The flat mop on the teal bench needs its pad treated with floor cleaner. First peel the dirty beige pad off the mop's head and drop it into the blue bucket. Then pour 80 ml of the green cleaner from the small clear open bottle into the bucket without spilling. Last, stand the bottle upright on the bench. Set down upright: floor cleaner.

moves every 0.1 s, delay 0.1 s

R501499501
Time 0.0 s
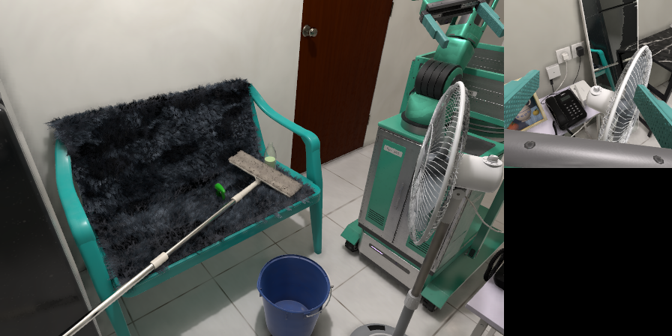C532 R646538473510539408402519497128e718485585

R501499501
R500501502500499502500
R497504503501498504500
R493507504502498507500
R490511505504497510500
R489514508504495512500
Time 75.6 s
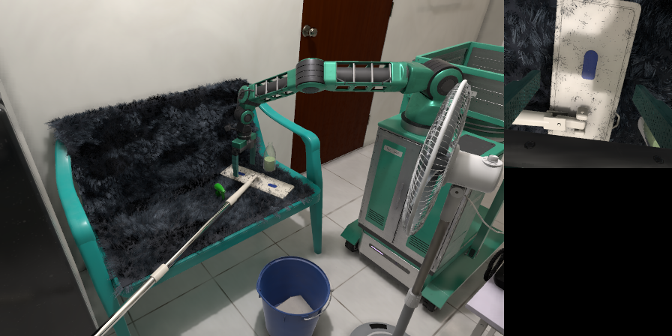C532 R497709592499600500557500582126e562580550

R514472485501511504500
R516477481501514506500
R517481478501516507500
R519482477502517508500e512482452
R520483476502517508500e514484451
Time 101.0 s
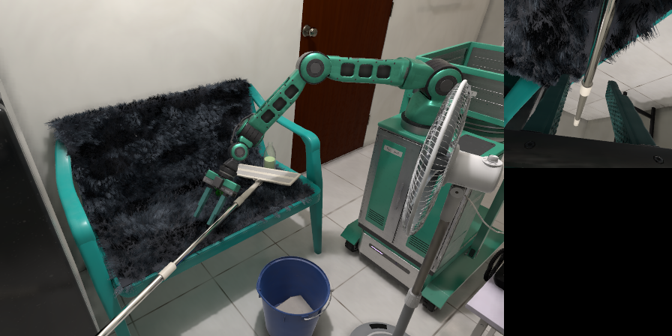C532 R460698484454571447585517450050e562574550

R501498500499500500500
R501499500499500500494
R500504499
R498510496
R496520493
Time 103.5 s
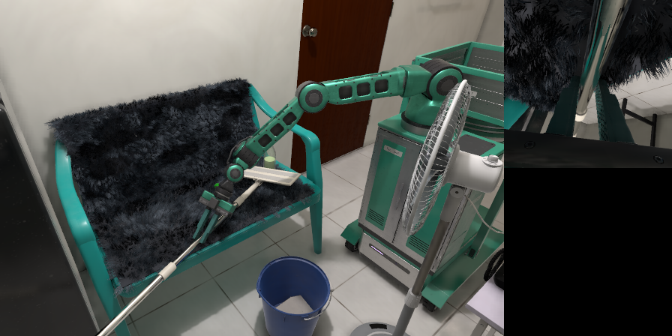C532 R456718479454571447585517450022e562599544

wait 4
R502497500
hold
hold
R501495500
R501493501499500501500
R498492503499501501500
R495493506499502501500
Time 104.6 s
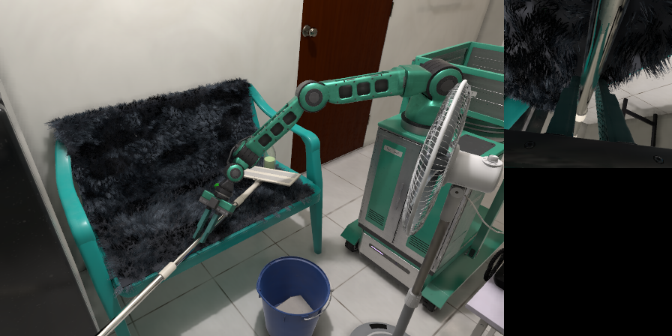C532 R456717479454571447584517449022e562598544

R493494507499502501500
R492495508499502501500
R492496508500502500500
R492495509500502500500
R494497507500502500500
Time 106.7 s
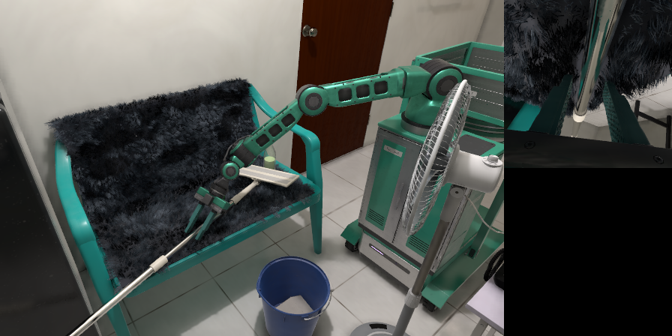C532 R450717485451571450581517444042e563601545

R513469511501499500540e498473509
R518467517505498500540
R524473523509496499540
R531478528513494498540
R535483532517493498528
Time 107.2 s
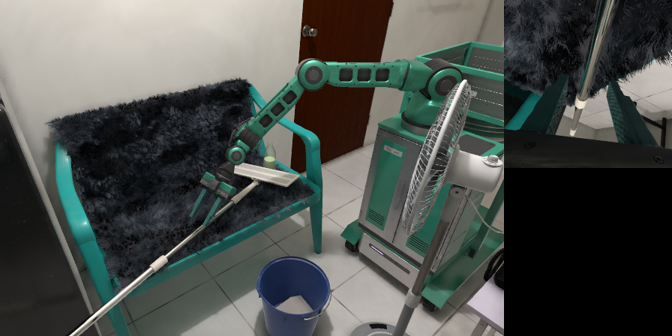C532 R457703492452574453582520447068e562577551

R537485533519492498500
R538486535519492498500
R537486536519492498500
R536486536520492498500e510472478
R537485536520492498500e511474476
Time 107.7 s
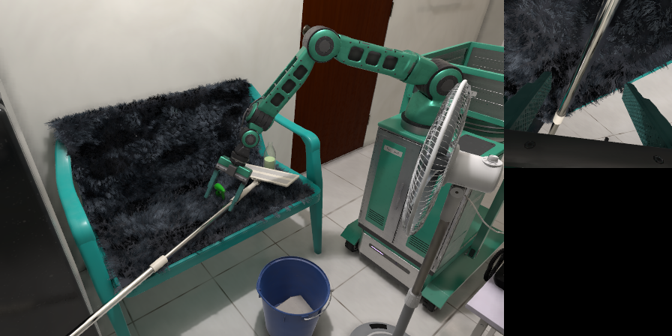C532 R475696509458586472589532466096e567551544

R536486537519493497500
R535485535519493497500
R535485536520493498500
R534487537520492498500
R534488538520492498500
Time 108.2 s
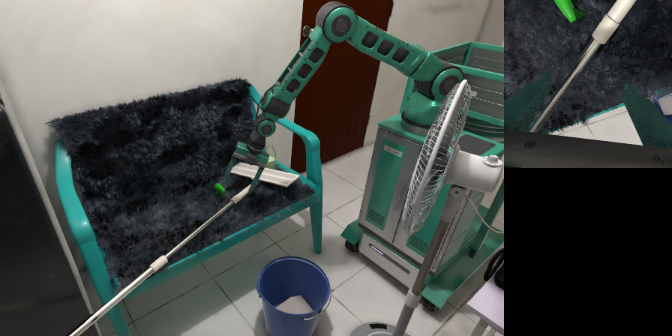C532 R493688527463593497593536490096e575533534

R531490537519493498500
R531489537520493498500
R529491538520493498500e504505473
R529492539520492498500
R526494539520493498500
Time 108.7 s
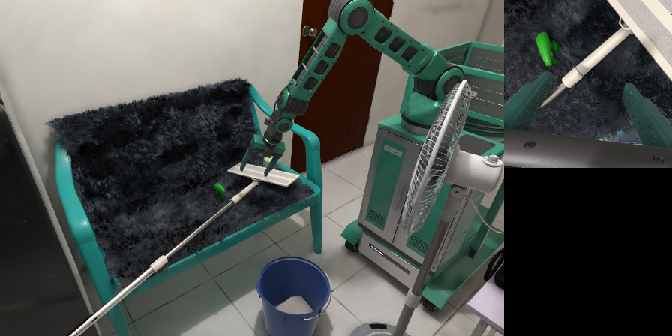C532 R509683546464591523593533515096e582526522

R526495538520493499500
R524495538519493499500
R524496538519492498500
R523497537519493498500
R523498538520493499500
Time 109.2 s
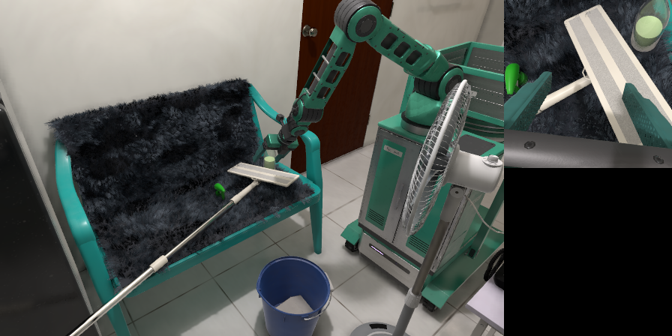C532 R522681565462580547590521537096e584529511

R523498538519493499500
R522498538519493499500
R521499539517493499500
R519504539515494499500
R514508538509497500500
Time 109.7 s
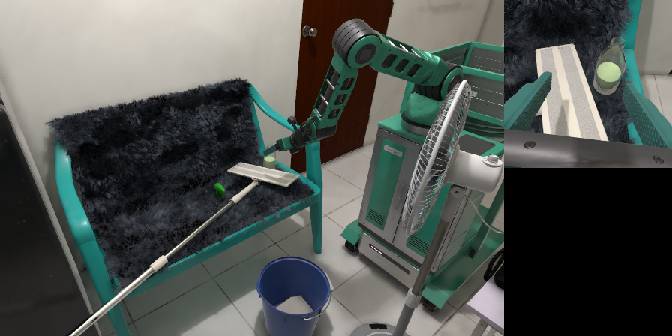C532 R533681584456562565585504553096e582545499

R508512530e485532508
R505508520501500500500e489520509
hold
hold
hold
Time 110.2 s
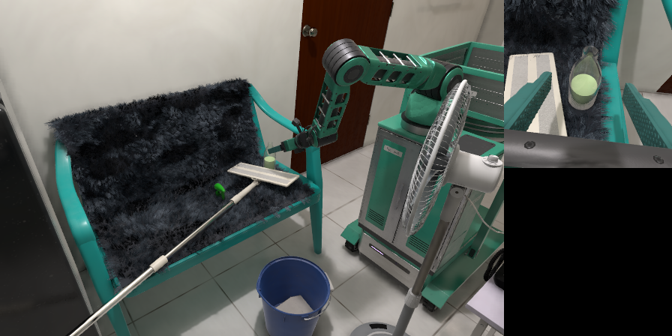C532 R537685597455557569583499556096e576557501

hold
hold
R500500501
hold
R500500501
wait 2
R499504503500500500493
R496510507
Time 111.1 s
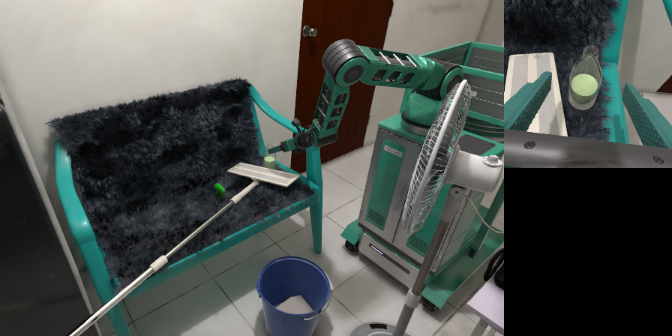C532 R537685597455557569583499556096e576557501

R492520513
R488528518
R486531521
R485529522500500500493
R486524520
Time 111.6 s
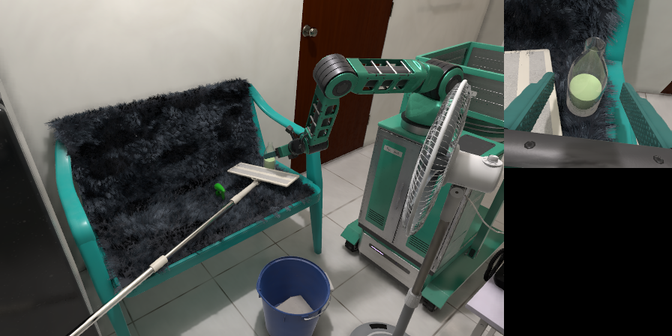C532 R531697605455557569583499555082e571568506

R489518518499500501496
R492512513
R496507509
R498502503500499500500
hold
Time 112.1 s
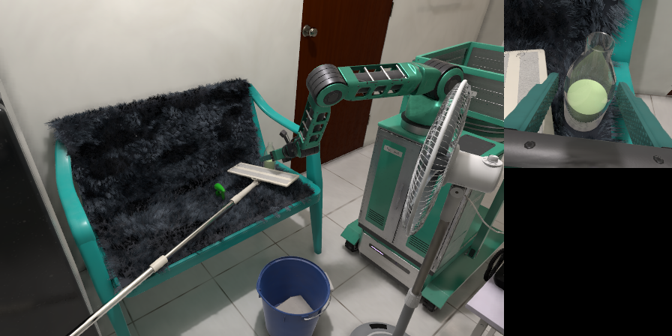C532 R526705612455557568583500555078e568578513

hold
R501499501500500500493
hold
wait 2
R500499500500500500493
hold
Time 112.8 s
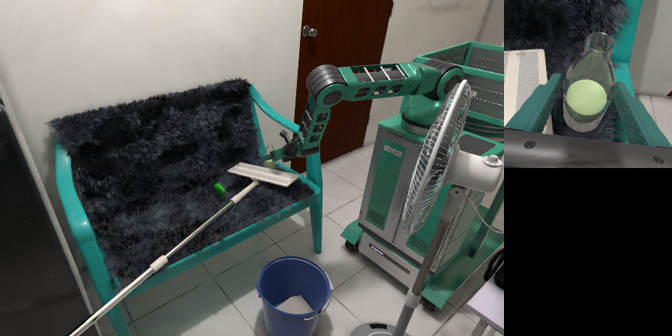C532 R527705612454557568583500556071e568578513

R500499500500500500493
R501499501
R501499501500500500493
hold
R501499500500500500493
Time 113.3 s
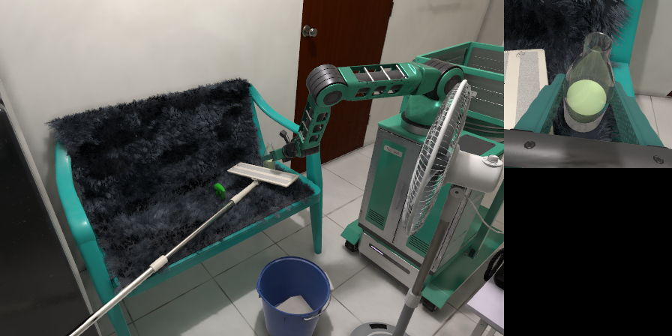C532 R526705612455557568583500556060e568578513

hold
hold
hold
R501494501
R501487501
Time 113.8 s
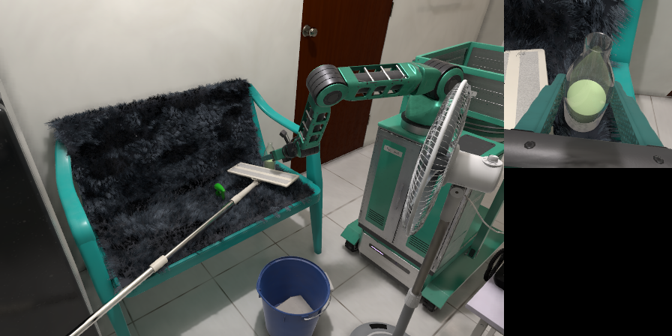C532 R527705612455557568583500556059e568578513

R500476501
R500466499e504473499
R501459496
R501456492
R502455487
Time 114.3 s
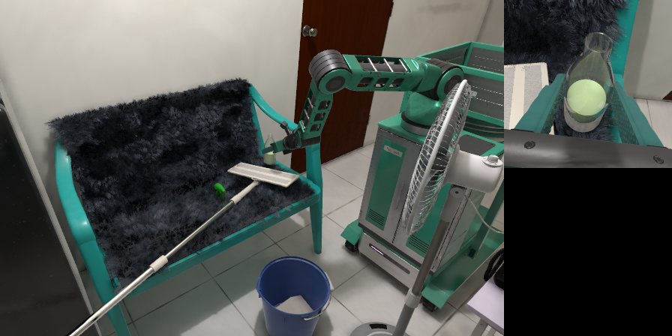C532 R527692611455557568583500556059e569565513

R502454484
R502463487
R501477492
R502488497
hold
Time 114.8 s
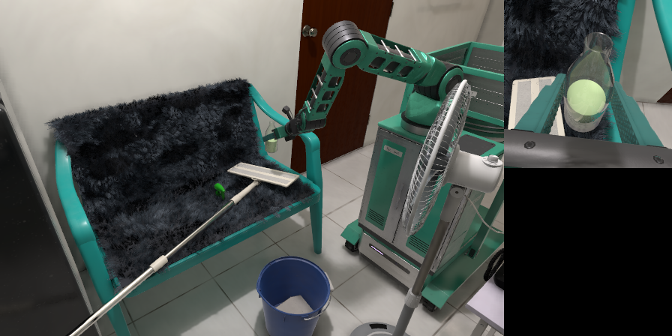C532 R527674605455557568583499556059e577545509

hold
R500499500
R500499498
R500499492500498500500
R501500482500495499500
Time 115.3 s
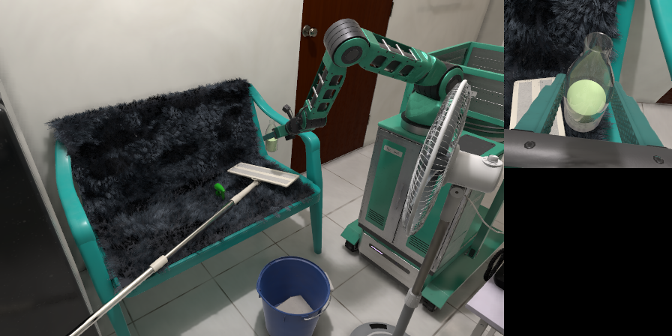C532 R528673604455557568583499556059e577545508

R502500465499489498500
R503501452498485497500
R503502443498483497500
R503503440498483497500
R504502439498482496500
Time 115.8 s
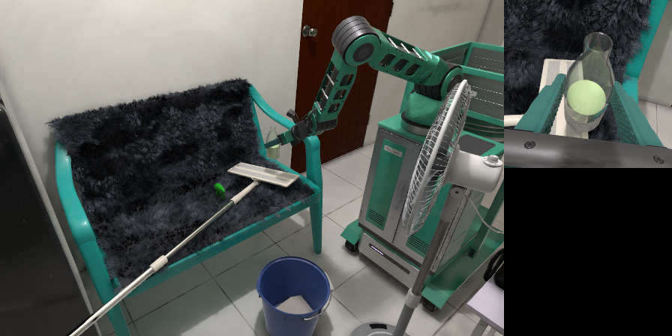C532 R528674585444560557570498571059e583542500

R504502441498482496500
R504502439498482497500
R504502440498482497500e512494487
R505503439497482496500
R505504440497483496500
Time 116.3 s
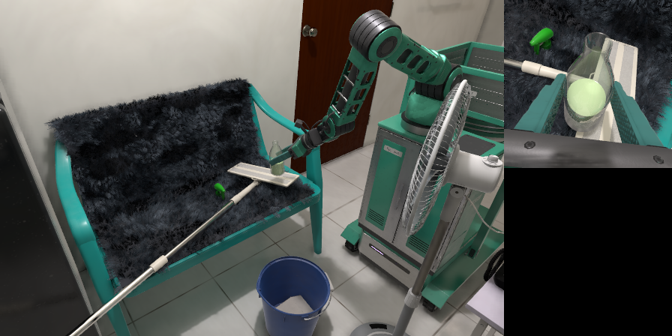C532 R530675553433566535544496590059e592536490

R505506439497483497500
R505508442497484497500
R505511441497485497500
R505513442496486498500
R506515444496486498500
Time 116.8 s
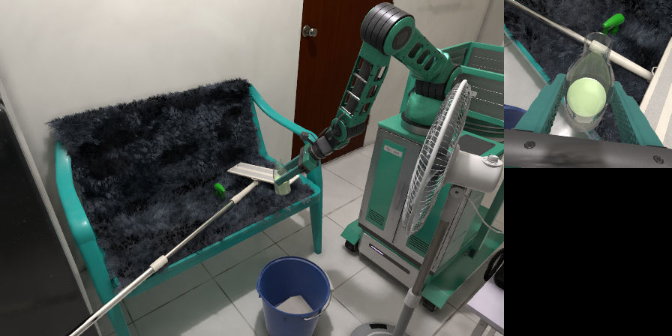C532 R532680522431571512516499599059e597532486

R506517446496487498500
R506520445495488498500
R506523447495489498500
R506524448495489498500
R506527447495490498500
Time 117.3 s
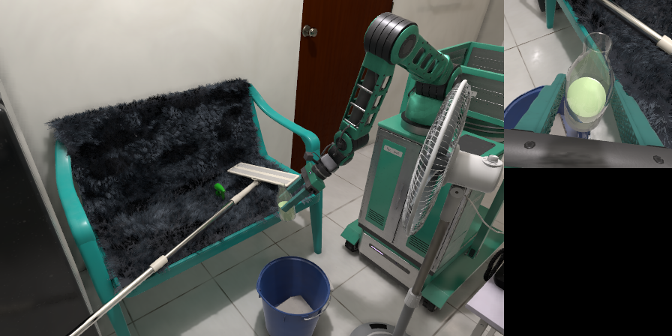C532 R534690493433574492494506600059e598537481

R507529448494491498500
R506530449494491498500e490536491
R506530450494491498500e490537492
R506529450494492498500e492538491
R506531450493492499500e493542490
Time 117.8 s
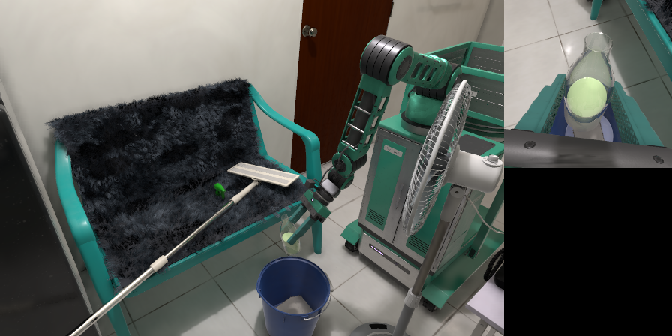C532 R537706466438574474478516596059e596550475

R506532454492493500500e493546492
R505536459490495500500e491555494
R504538464488497501500e490562497
R503543469485499502500e489572501
R502542475484500503500e492575504
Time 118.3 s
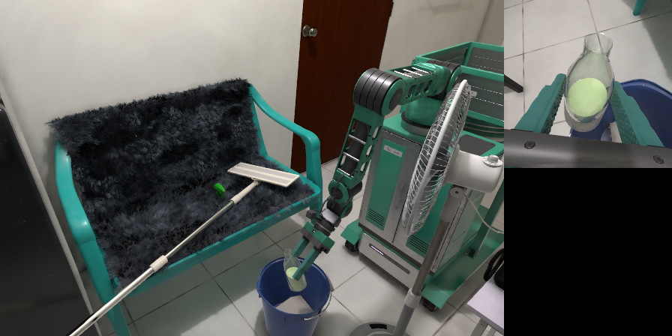C532 R539724443442569457469530590059e593572471

R501535483486501502500e495566505
R501522489488502500500e497548507
R501509495484511491500e486528519
R501501500478520482500e475515533
R500498502476523477500e470511541
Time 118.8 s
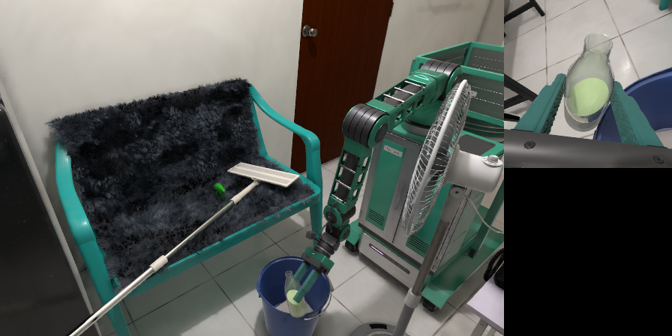C532 R540740434440557444475553581059e589595475

R500498501476522477500
R500498501477521479500
R501498501478521480500
R501498501480519481500e483519537
R501498500482517483500e485520535
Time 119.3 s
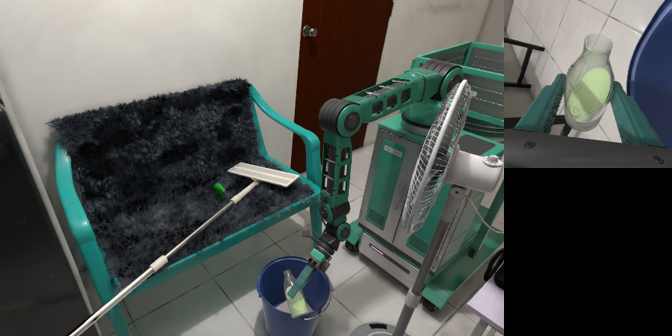C532 R540740434439558445530580551059e576597495

R500499501488510490500
hold
hold
R501498500
hold
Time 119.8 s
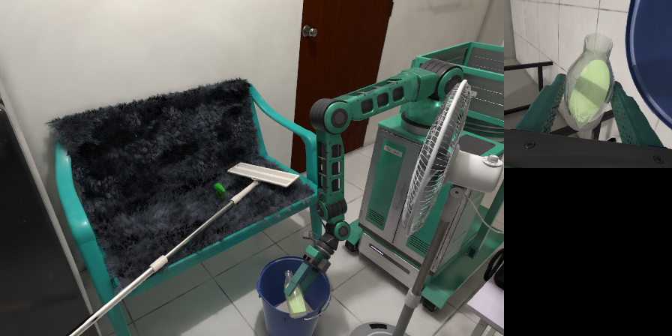C532 R539740434440557445550581531059e572600504

hold
hold
hold
hold
hold
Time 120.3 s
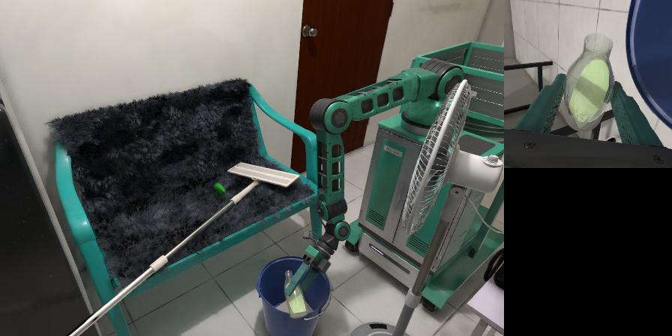C532 R539740434440558445549581531059e572600504

hold
hold
hold
hold
hold
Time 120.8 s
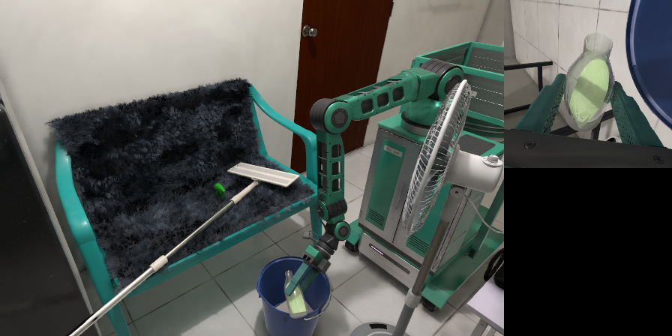C532 R539740434440558445549581531059e572600504

hold
hold
R501498501489510490500
R501498501480519481500e489525538
R501499501478521479500e490528543
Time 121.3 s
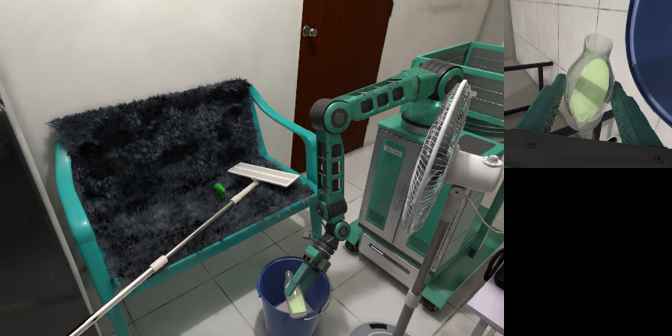C532 R540739434440558445554580525059e571601506

R501498500482516484500e495525532
R501498500489509491500
hold
hold
hold
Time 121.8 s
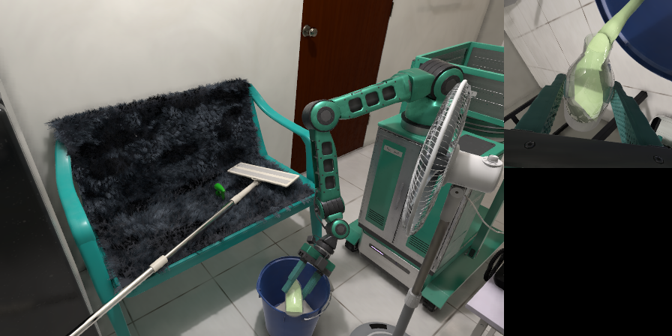C532 R540740434440558444574567490059e567607521

hold
hold
hold
hold
hold
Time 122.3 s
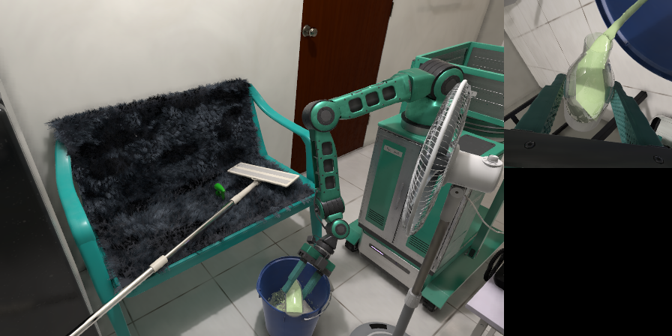C532 R540740434440558444574567491059e567607520

hold
hold
hold
hold
hold
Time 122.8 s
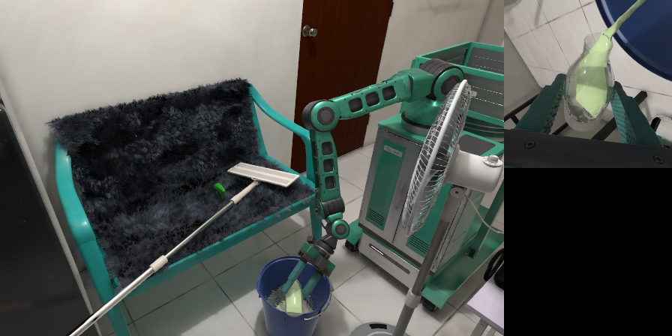C532 R540740434440558444574567491059e567607520

hold
hold
hold
hold
hold
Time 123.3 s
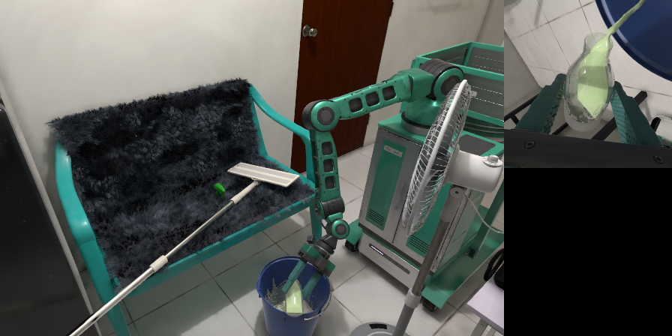C532 R540740434440558444574567491059e567607520

hold
hold
hold
hold
hold
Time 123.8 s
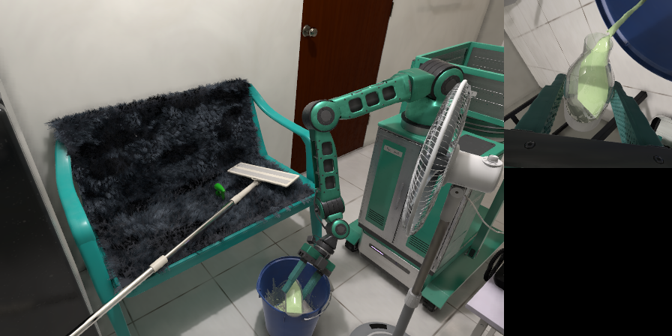C532 R540740434440558444574567491059e567607520

hold
hold
hold
hold
hold
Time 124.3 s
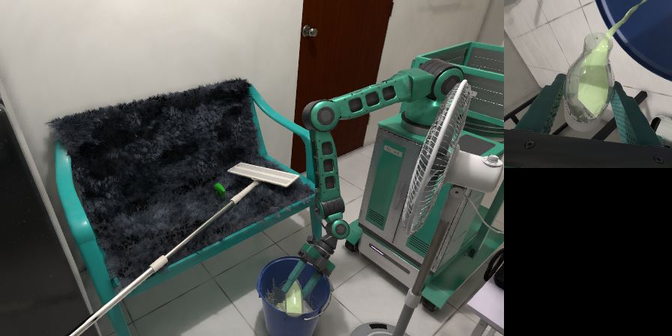C532 R540740434440558444574567491059e567607520

hold
hold
hold
hold
hold
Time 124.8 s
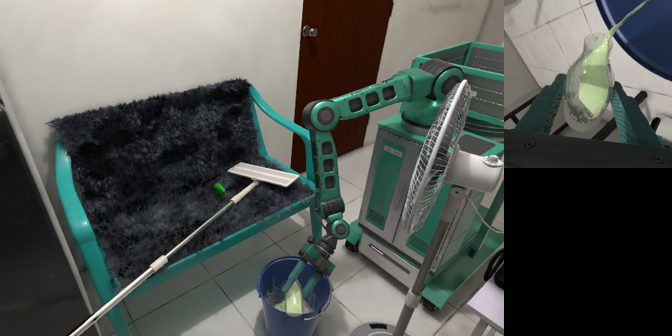C532 R540740434440558444574567491059e567607520

hold
hold
hold
hold
hold
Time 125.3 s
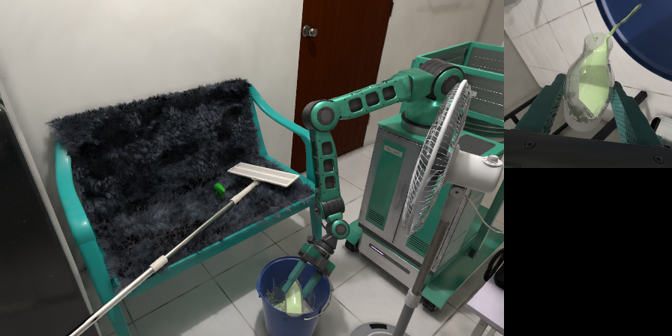C532 R540740434440558444574567491059e567607520

R501498500502499502500
R501498500510490510500
R501499500520480519500e510491462
R500498500527474526500e516487450
R500498501529474527500e519489449
